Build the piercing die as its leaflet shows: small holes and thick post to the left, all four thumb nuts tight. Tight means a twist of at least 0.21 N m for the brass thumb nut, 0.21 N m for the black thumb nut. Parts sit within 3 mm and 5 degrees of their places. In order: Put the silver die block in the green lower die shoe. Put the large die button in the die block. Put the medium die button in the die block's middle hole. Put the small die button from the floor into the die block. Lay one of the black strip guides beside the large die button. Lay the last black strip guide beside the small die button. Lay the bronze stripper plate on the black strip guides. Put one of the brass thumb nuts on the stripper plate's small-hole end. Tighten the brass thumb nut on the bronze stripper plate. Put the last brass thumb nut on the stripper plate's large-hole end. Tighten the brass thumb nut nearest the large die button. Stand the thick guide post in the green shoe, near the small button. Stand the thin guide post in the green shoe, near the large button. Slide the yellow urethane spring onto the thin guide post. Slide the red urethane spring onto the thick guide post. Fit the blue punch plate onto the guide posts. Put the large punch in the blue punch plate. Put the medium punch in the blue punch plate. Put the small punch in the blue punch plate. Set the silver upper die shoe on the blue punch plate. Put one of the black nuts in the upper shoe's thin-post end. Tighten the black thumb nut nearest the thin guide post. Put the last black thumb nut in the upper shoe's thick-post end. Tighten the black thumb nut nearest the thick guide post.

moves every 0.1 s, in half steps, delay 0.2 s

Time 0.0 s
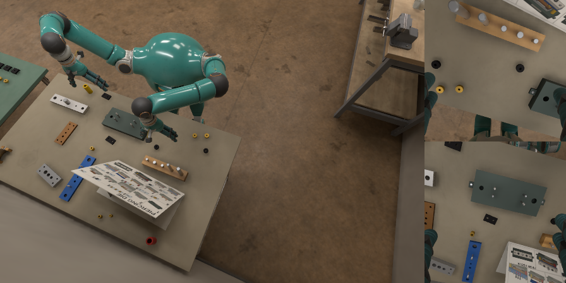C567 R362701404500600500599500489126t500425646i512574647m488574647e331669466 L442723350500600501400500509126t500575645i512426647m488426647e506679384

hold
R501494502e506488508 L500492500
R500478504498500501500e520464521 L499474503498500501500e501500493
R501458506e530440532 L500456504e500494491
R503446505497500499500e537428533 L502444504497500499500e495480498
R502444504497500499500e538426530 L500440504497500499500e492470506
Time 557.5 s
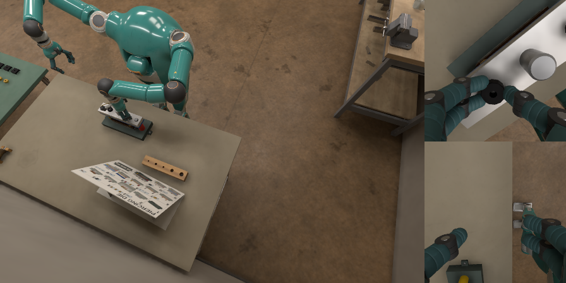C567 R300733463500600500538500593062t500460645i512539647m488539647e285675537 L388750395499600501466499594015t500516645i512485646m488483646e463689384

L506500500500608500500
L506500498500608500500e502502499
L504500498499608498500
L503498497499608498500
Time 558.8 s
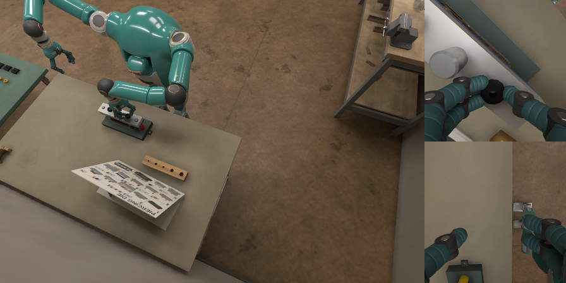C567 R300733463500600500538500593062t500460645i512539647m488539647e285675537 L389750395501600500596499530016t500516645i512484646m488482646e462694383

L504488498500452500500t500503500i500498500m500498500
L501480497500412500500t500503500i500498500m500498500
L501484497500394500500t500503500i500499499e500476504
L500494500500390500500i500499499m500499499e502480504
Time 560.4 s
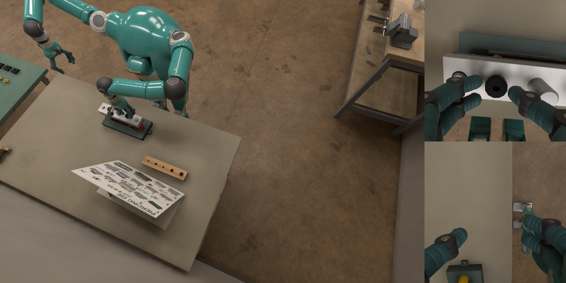C567 R300733463500600500538500593062t500460645i512539647m488539647e285675537 L389747394499600500403499523028t500523645i512478646m488477647e463684385

L500500500501392502500
L502500499500392500500
L502500499500392500500e498478505
L500498500500390500500
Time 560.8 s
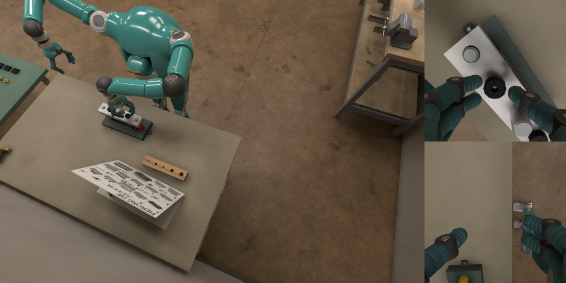C567 R300733463500600500538500593062t500460645i512539647m488539647e285675537 L389747394499600500417499444028t500523645i512478646m488477647e463682386

L502500499503390501500
L502502499501392502500
L500510500500392500500
L501518502502400499500
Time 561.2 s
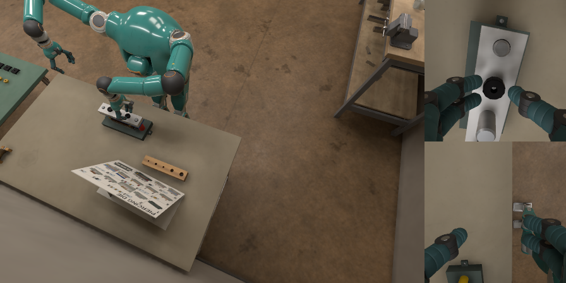C567 R300733463500600500538500593062t500460645i512539647m488539647e285675537 L389747394500600499485499401028t500523645i512478646m488477647e463678387

L500516500500438500500
L500506500500478500500
hold
hold
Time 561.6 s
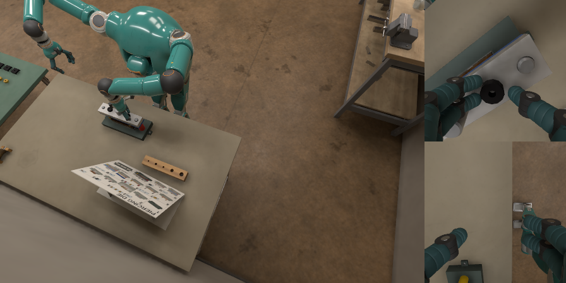C567 R300733463500600500538500593062t500460645i512539647m488539647e285675537 L389750394500600499550499413028t500523645i512478646m488477647e462677387

Lt500497500i500504500m500505499
L498502501m500506499
L498502501500502500500t500496500i500505500e496494502
L498500501500510500500t500496501i500505500m500505500
L499500498500546500500i500500501m500499500
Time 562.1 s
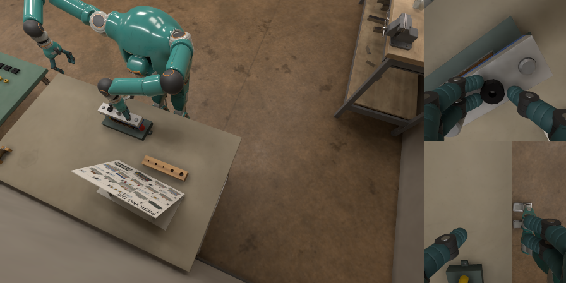C567 R300733463500600500538500593062t500460645i512539647m488539647e285675537 L389750394500600499551499414024t500521645i512480646m488480647e462677387

L499500498500586500500t500496499i500504499m500503499
L500500500500604500500t500486493i500512495m500511495
L498500501498608501500t500482491i500516493m500516494
L498500501498610501500i500514494e501510497
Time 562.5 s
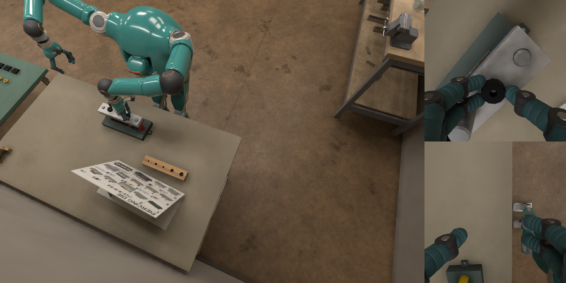C567 R300733463500600500538500593062t500460645i512539647m488539647e285675537 L389750394500600499529499404020t500519646i512482647m488481647e462678387

L498498501497608499500t500480491i500516494m500517494
L499498503499608498500t500478489i500517493m500518493
L499498503500608500500t500477489m500519493
L499498503500610500500t500476488i500518493
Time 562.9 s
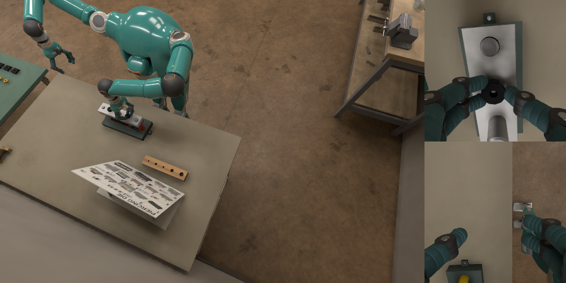C567 R300733463500600500538500593062t500460645i512539647m488539647e285675537 L388751394499600499441499419016t500517645i512484646m488483646e462681386

L501498502498610501500t500474487i500520492m500521492e502508499
L501498502498608501500
L501498502500608500500
L501500502500608500500
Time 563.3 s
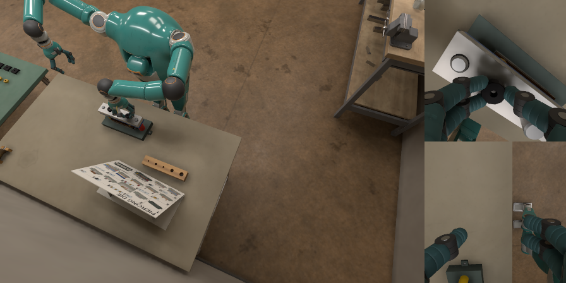C567 R300733463500600500538500593062t500460645i512539647m488539647e285675537 L388751394499600500401499488016t500517645i512485646m488484646e462684385

L501500502500608500500
L502498504500610500500e499506498
L503498501498608501500
L503500501498608501500
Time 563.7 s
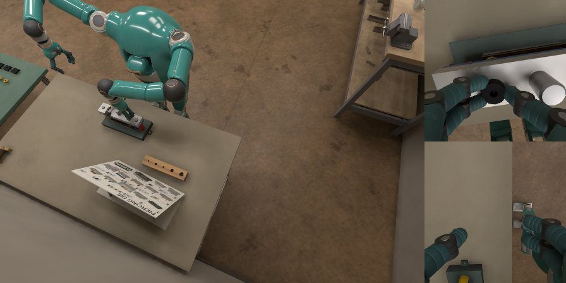C567 R300733463500600500538500593062t500460645i512539647m488539647e285675537 L388751395500600501424499565015t500517645i512485646m488484646e462688385

L503500501500608500500
L503498501500608500500
L503498501500608500500
L504500500499610498500e500504500
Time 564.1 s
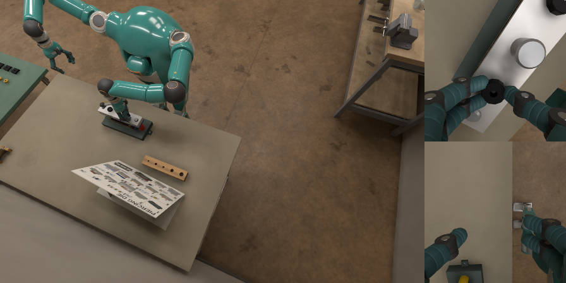C567 R300733463500600500538500593062t500460645i512539647m488539647e285675537 L389751395500600500495500600015t500517645i512485646m488484646e462690384

L504500498499608498500
L502498499500608500500
L502500499500600500500
L502500499500564500500
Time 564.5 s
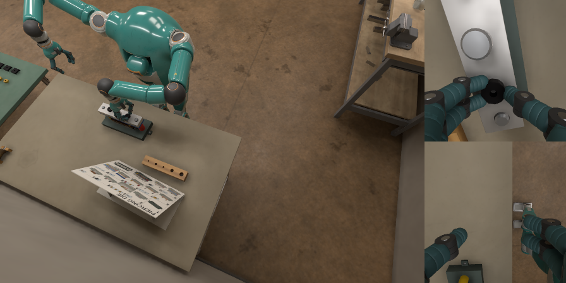C567 R300733463500600500538500593062t500460645i512539647m488539647e285675537 L389751395501600500570499571015t500517645i512484646m488484646e462692384

hold
hold
L502498499500500500500
hold
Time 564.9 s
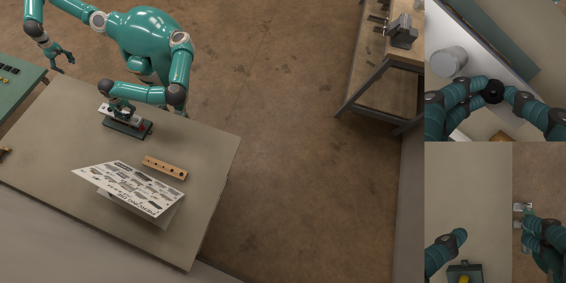C567 R300733463500600500538500593062t500460645i512539647m488539647e285675537 L389751395500600500595500531015t500517645i512484646m488484646e463693384

Lt500480491i500515494m500516494
Lt500493497i500505498m500506498
L502498499500498500500t500501500i500499500m500499500
Lt500502500i500498500m500498500
L502496499501490497500t500503500i500497500m500497500
L502486499501450497500t500503500i500497500m500497500
L500480500500406500500e502474504
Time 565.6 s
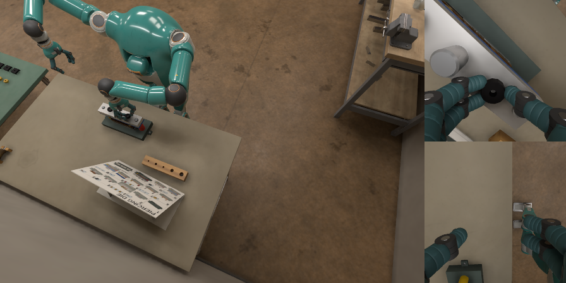C567 R300733463500600500538500593062t500460645i512539647m488539647e285675537 L389751395500600500595500531020t500519645i512482647m488481647e463693384

L500484500501384502500t500501500i500500499e503474503
L500494500501382502500t500501500i500499500e503484503
L498500501502382499500t500502500m500499500
L498498501500382500500
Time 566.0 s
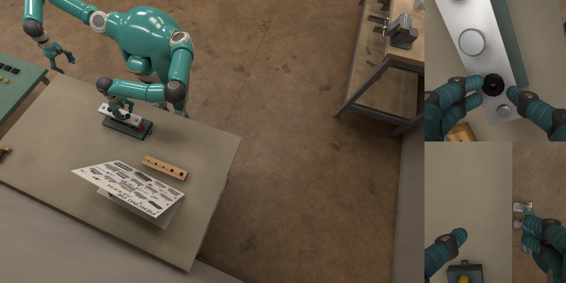C567 R300733463500600500538500593062t500460645i512539647m488539647e285675537 L389748395501600500570499572025t500521645i512479647m488479647e463689384

L498502501500382500500i500499500
L498500501501382502500e503484503
L500500500501382502500
L499498498500384500500
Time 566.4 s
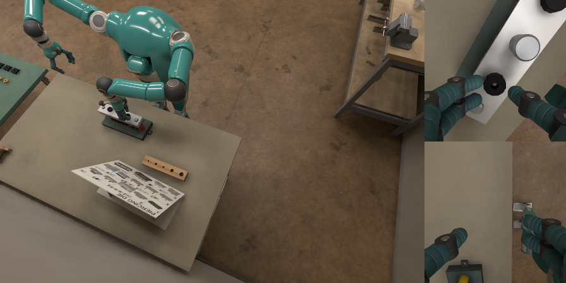C567 R300733463500600500538500593062t500460645i512539647m488539647e285675537 L389747395500600501476499597028t500523645i512478647m488478647e463687385

L499500498500382500500
L499500498501382502500e500482504
L500500500501382502500
L500500500502382499500
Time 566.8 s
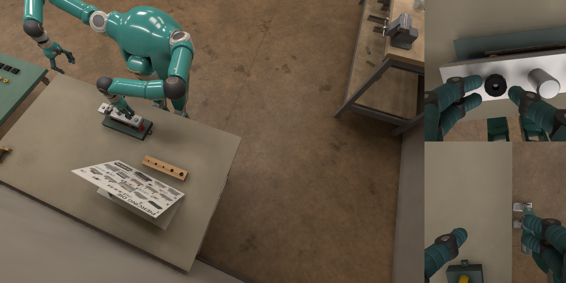C567 R300733463500600500538500593062t500460645i512539647m488539647e285675537 L389747395499600500410499543028t500523645i512478647m488478647e463684385

L502500499502382499500
L499500498500382500500e498480505
L500500500500382500500
L500498500500382500500
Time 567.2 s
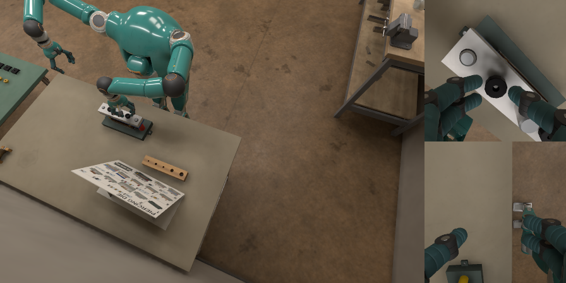C567 R300733463500600500538500593062t500460645i512539647m488539647e285675537 L389747394499600499410499456028t500523645i512478647m488478647e463681386

L502500499501382502500
L502502499501382502500e497480508
L502512499500382500500
L500520500500390500500
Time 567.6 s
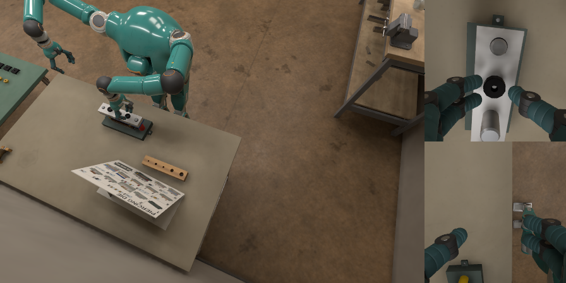C567 R300733463500600500538500593062t500460645i512539647m488539647e285675537 L389747394500600499478499402028t500523645i512478647m488478647e462677387

L500518500502432499500
L500504500500476500500
hold
hold
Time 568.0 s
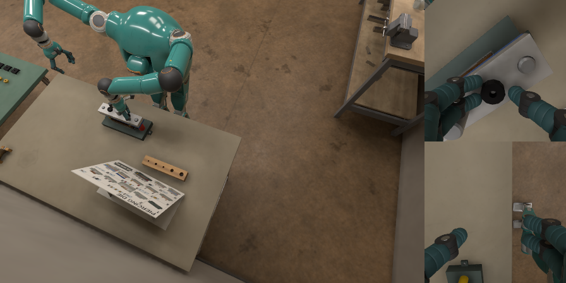C567 R300733463500600500538500593062t500460645i512539647m488539647e285675537 L389751394501600499549499413028t500523645i512478647m488478647e461675388

Lt500497501i500504500m500505500
L498500501t500496501i500505500
L498500501500502500500m500505500
L498500501500510500500t500495500i500505500m500506500
